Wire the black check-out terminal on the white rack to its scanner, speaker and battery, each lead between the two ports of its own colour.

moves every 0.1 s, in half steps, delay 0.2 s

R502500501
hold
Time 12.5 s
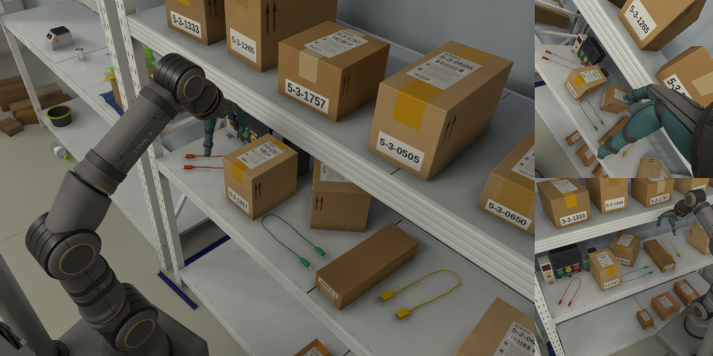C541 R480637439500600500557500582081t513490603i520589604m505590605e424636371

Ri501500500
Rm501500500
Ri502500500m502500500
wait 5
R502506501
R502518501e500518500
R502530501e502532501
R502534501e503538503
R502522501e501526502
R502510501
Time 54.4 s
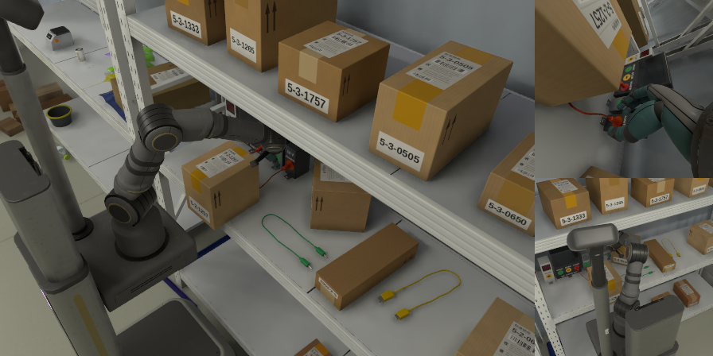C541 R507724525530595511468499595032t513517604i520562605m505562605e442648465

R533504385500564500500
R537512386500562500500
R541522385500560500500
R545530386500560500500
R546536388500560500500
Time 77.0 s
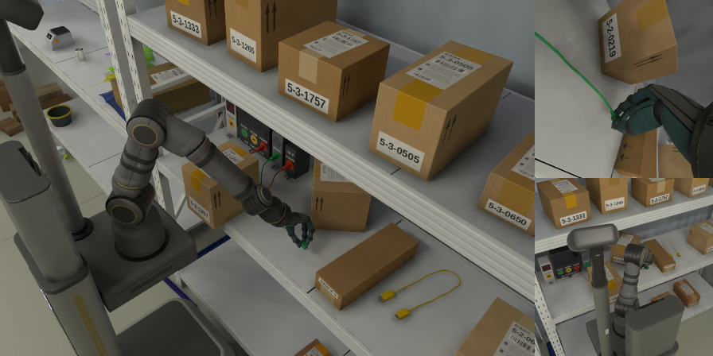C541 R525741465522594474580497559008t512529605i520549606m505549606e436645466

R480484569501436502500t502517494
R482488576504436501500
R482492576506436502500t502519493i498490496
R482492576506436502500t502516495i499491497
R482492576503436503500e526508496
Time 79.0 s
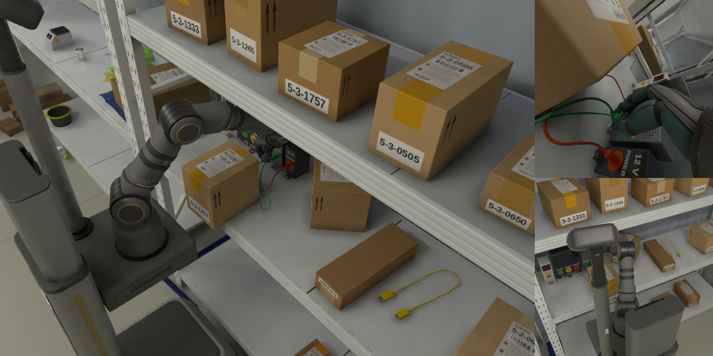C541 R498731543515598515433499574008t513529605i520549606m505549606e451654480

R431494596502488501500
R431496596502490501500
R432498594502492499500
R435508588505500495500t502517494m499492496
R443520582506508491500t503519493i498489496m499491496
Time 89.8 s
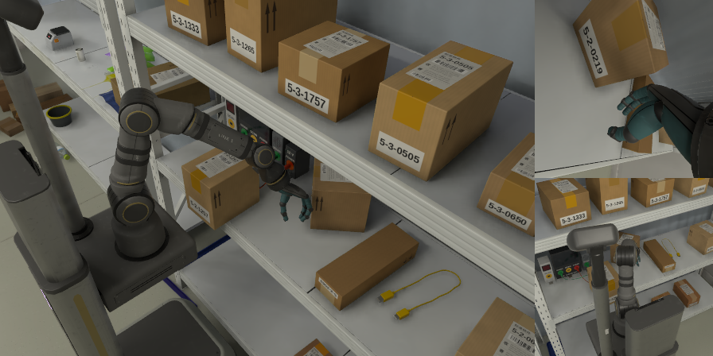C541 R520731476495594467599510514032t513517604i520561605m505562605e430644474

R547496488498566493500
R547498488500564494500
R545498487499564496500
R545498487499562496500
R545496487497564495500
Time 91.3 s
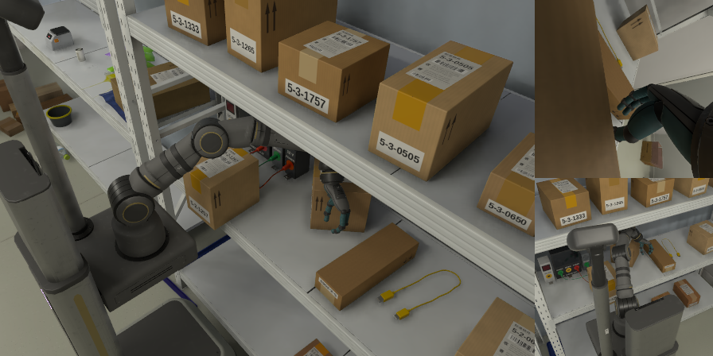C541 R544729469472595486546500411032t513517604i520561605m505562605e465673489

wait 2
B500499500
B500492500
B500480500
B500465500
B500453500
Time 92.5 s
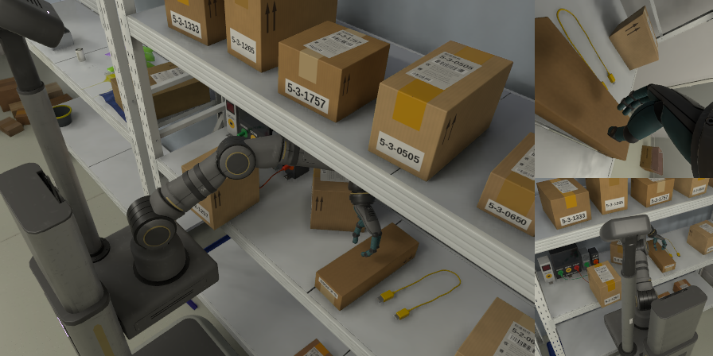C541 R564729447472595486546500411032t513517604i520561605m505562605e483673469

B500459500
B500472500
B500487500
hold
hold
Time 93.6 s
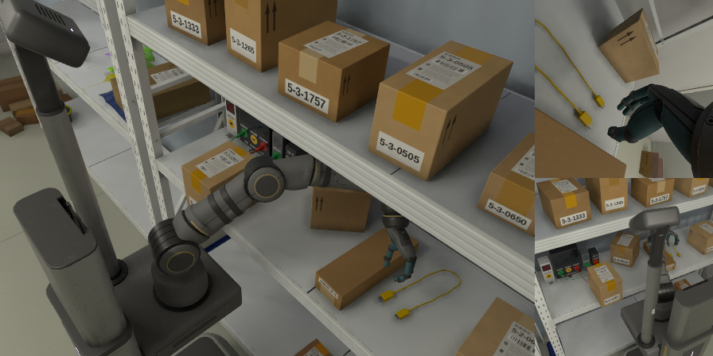C541 R578730430472595486546500411032t513517604i520561605m505562605e499673450

R507556496
R507566496500498500500
R505572495
R505570497
R504562499
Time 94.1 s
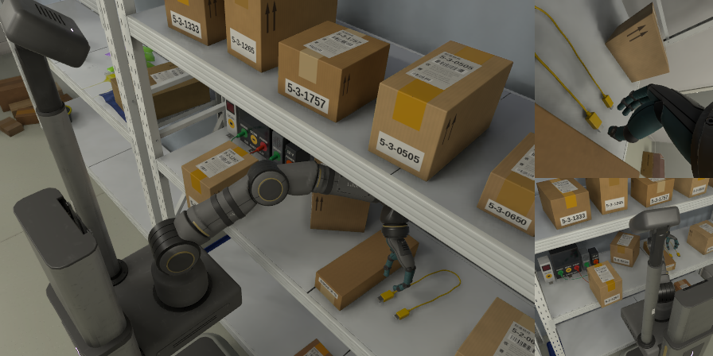C541 R579739429472595486547500412031t513518604i520561605m505561605e501676451

R502554499
R501540498
R500526500
R500514500
hold
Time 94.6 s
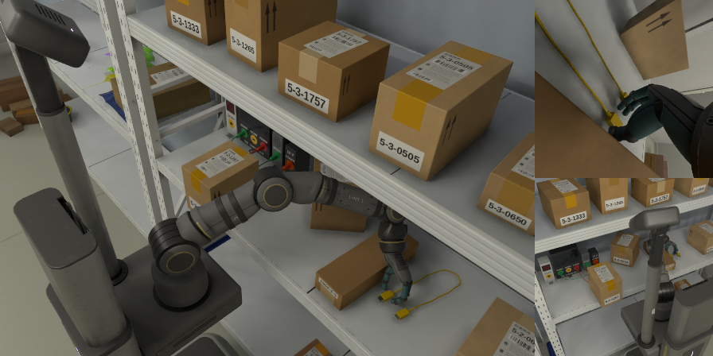C541 R580752429472595486547500412031t513518604i520561605m505561605e504681452

R500502500
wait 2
Rt500504500i500495500m500495500
hold
Ri500495500m500495500
Rt500504500i500494500m500495500
Ri500494500m500495500
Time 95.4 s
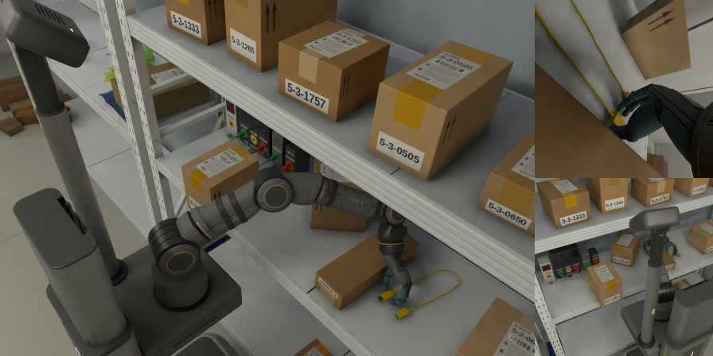C541 R580753429473595485547500412025t513520604i520559606m505557605e504682452

Rt499503500i500494500m500495500
Rt499504500i500493499m500494499
Rt499499500i500493499m500500499
Rt500501499i500498499m500498499
Rt501509498i500497499m500496498
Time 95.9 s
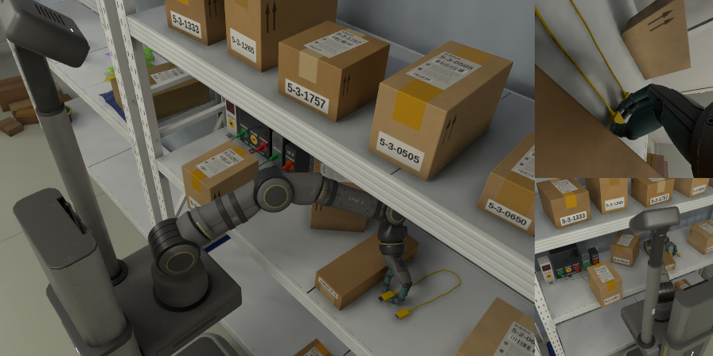C541 R580753429473595485547500412016t513523605i520552606m505551606e504682452

Rt502518495i499494498m500492497
Rt502521493i499492497m500491496
R500492500500498500500t502519494i499491497m499491496
R498478499500496500500m499490496
R496456499500490500500t502516495i498492497m499491496
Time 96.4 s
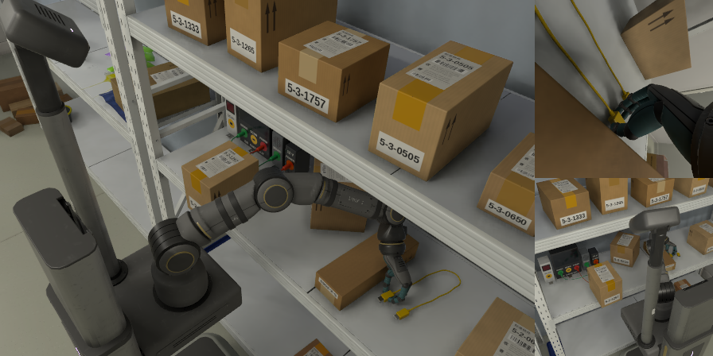C541 R580753429473595486547500412014t513524604i520551605m506551605e504682452

R491436496500484500500t501513496i498494498m500493497
R482424499500478500500
R469420506500472500500
R456426519500470500500t502515496
R440438532500472500500t502516495i499492498m499492497
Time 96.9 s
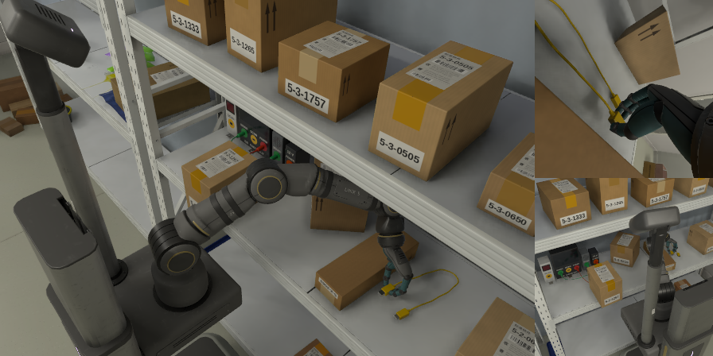C541 R578741429475595483556500417014t513524604i519551605m506551605e497670452

R429452543499474502500t502518494i499492497m499491496
R420464551499472502500t502519494i499491497m499490496
R417478557499468502500
R414492558500464500500
R412502557500462500500
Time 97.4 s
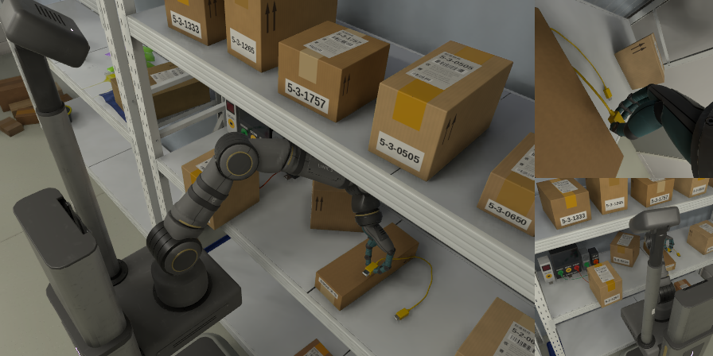C541 R566730436479595478572500431014t513524604i520551605m506550605e483656452

R412510557499458502500t501513496i499494498m499493497
R412516557499460502500
R417524557501466502500
R427532557501478502500
R438544556499496502500
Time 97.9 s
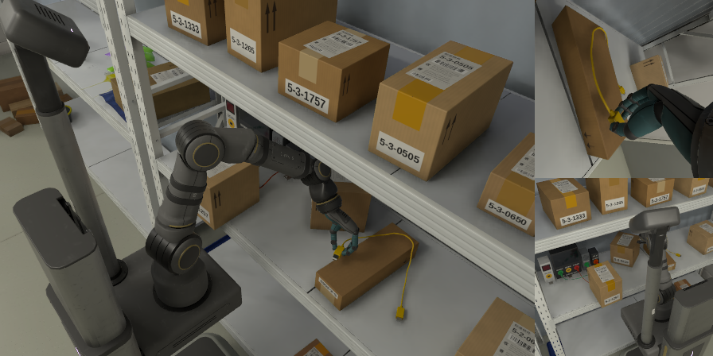C541 R546730449487595472589499455014t514524604i520551605m505550605e465646446

R450558555500512500500
R461570552500528500500
R474572545500532500500t500515496
R483566535499530502500t501516495i499493498m499492496
R488552524502520501500t501518494i499492497m499491495
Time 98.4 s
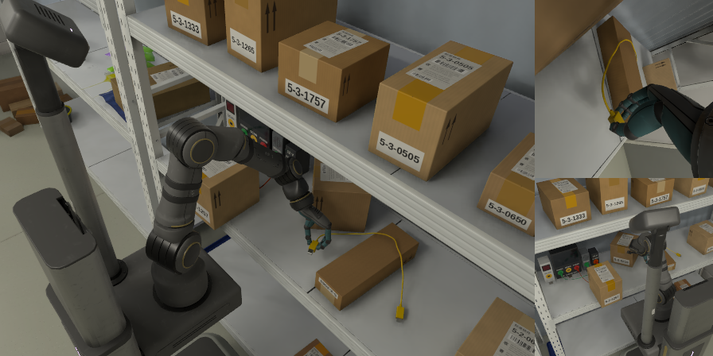C541 R532743462486595472589500454014t514524604i520551605m505550605e464648453

R494536513502512501500t501519493i499491497
R498522506
R502512501t500513496i499494498m500494497
Rm500493497
hold
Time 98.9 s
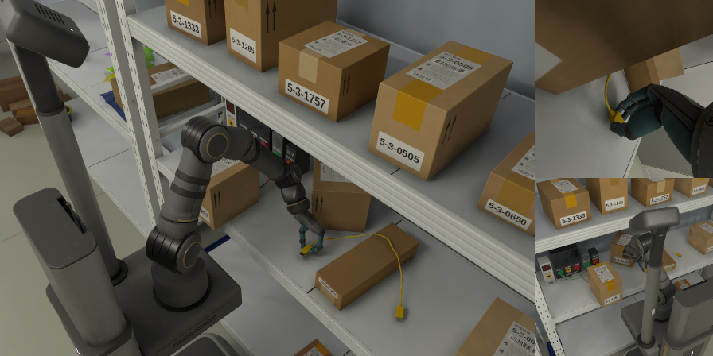C541 R530752467483595474583500444014t514524604i521551605m505550605e468652460

hold
R500498500t500510498i499495499m500495498
R500496500t500503499i500498499m500498499
Rt500499500i500501500m500501500
R500494500i500502500
R502486499t500499500i500502500m500502500
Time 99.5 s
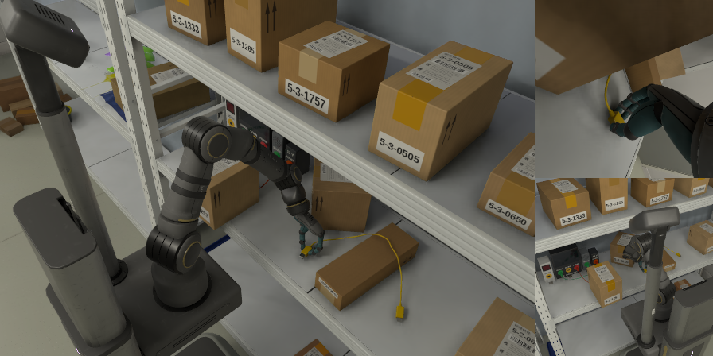C541 R530753467483595475583500444015t513523604i520551606m505550605e468652460

R503472495500496500500t500498500i500503500m500503500
R508454486500488500500t500494500i500507500m500507500
R515438473500480500500t500494500i500508500m500508500
R528430458500470500500m500507500
R538428444500464500500t500499500
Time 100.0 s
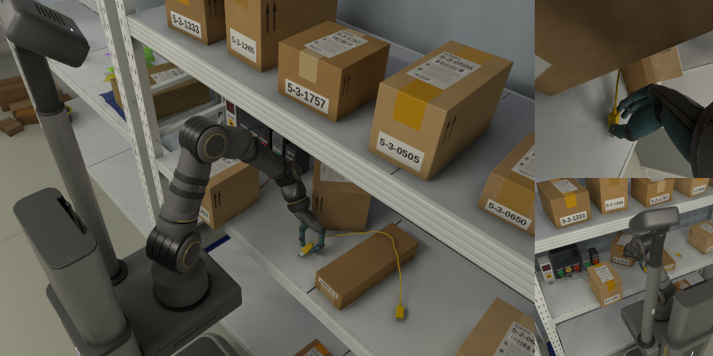C541 R530748466483595474584500446022t513520604i521555605m505555605e466650457

R553438433500464500500
R565452428500472500500
R578470423498482499500i499500500
R587484422
R592494419
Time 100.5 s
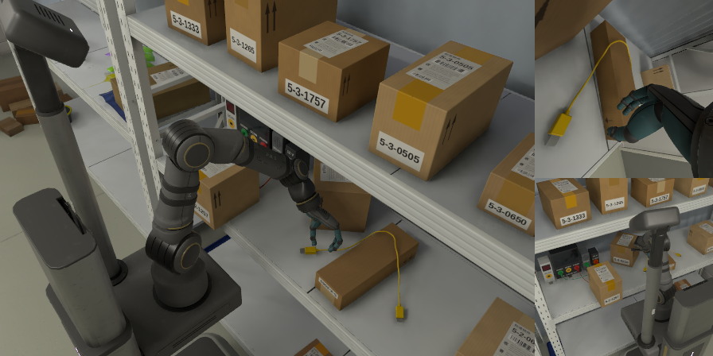C541 R539734453490595471595501468032t513516604i521561605m505562605e461644443

R596498420500502500500
R597502422500504500500
R599506425501508498500
R598514427501514498500
R597522431501522498500
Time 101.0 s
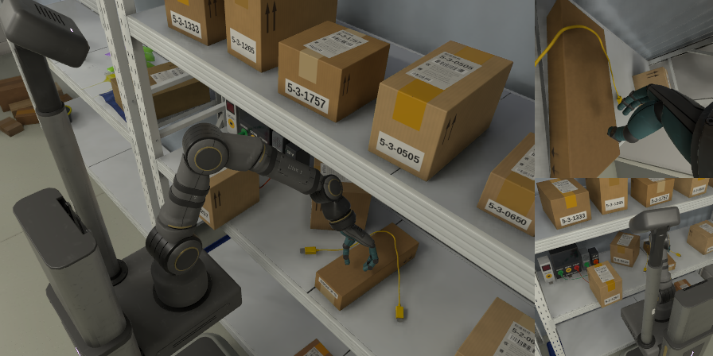C541 R559732436490595470595501470032t513517604i520561605m505562605e471647445

R593530440500528500500
R583536452500530500500
R564536467501524498500
R545534479501518498500
R524524488501510498500
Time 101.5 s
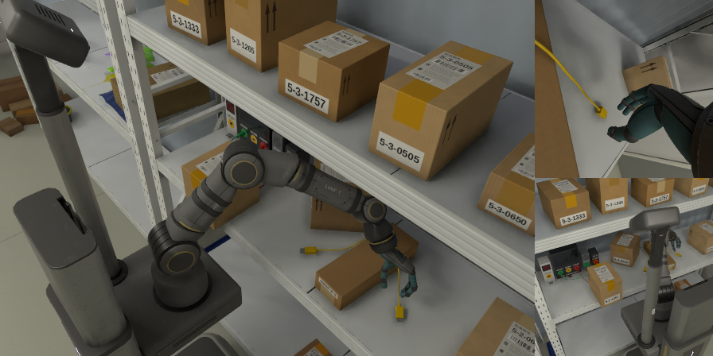C541 R580737421485595473589501455032t513517604i520561605m505562605e490660446

R512514493
R503506495
hold
hold
R500500500
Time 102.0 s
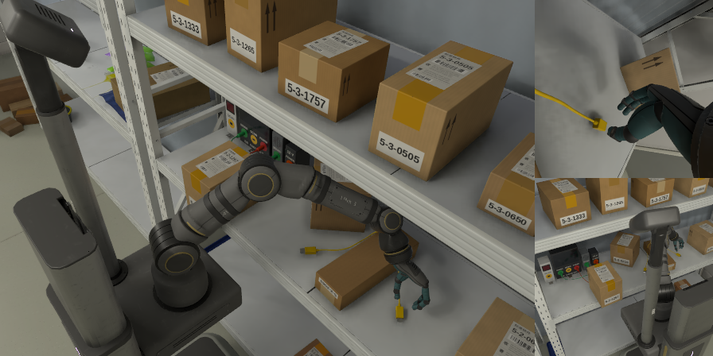C541 R586742417484595474585500448032t513517604i520561605m505562605e497667445

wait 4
R499500502
hold
hold
hold
R496502499507488498500
R494506498514476495500t500505499i500497499m500498499
R490510497523462492500t500502500i500499500m500499500
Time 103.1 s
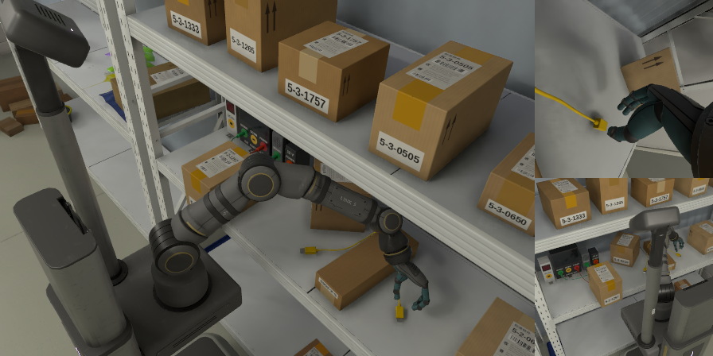C541 R586742417484595474585500448032t513517604i520561605m505562605e497667446

R490512499529454491500t500507499i500497499m500497499
R490514499532452490500t500512498i500494499m500494499
R492518498529454491500t499498500i500501500m500500501
R494524498521466491500m500502501
R498530499514478493500
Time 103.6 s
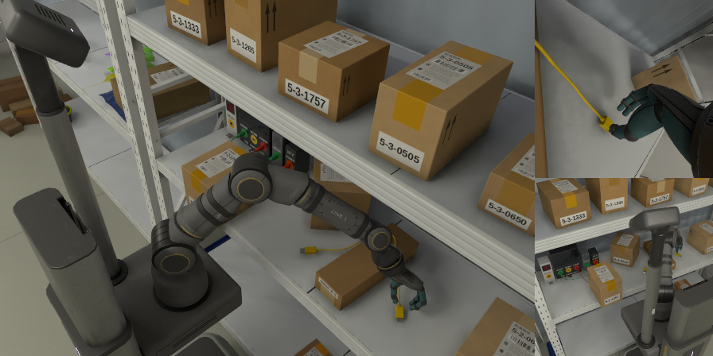C541 R585745418494599487596502473022t513523604i520558605m505558604e493660435

R498530501
R500526500
R500516500502498501500
R500510500
hold
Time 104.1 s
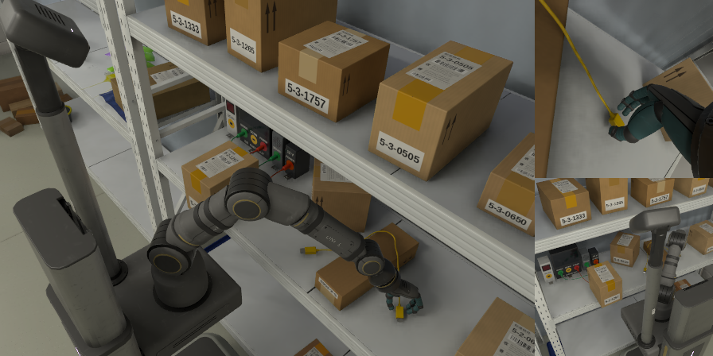C541 R584751418500600497599500490030t512518604i520561605m505560605e493660424

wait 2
Rt501502500i500498500m500497500
Rt501504500i500496500m500495500
Rm500495500
Rt500504500i500496500m500495500
Ri500496500m500495500
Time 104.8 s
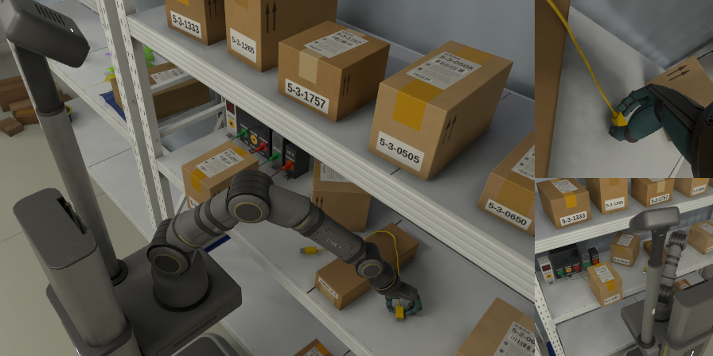C541 R584752418500600498600500490026t513519604i520559605m505558605e493661423

Rt500503500i500496500m500495500
Rt500503501i500496501m500495500
Ri500496500
Rt500498500i500495500m500500499
Ri500494499
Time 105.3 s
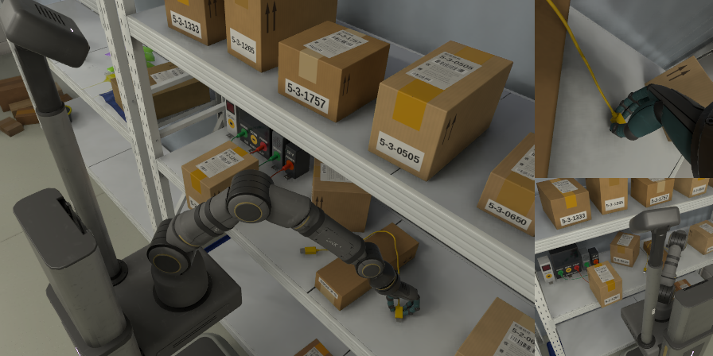C541 R584752418500600498600500490016t513523604i520553605m505551606e493661423

Rt500510498i500497499m500496498
Rt501519495i499495498m500492497
R500496500t502524492i499493497m500490496
R499484502498498499500t502521493i498491497
R496470501498494499500m499489496
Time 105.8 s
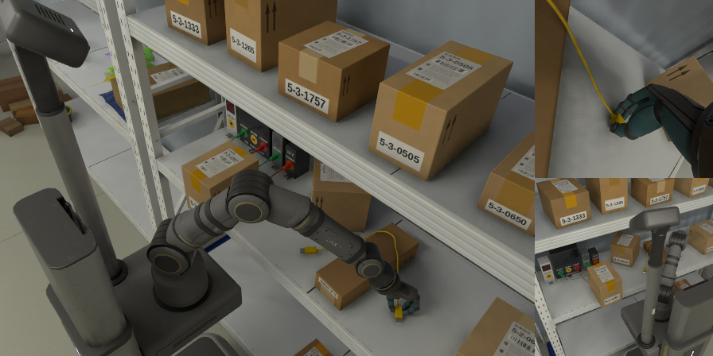C541 R584752418500600498600500490013t513524605i520550605m505550605e493661423

R489454501498484499500
R481444501498474499500
R469438506496460499500
R460438512494450498500
R448446524494446498500
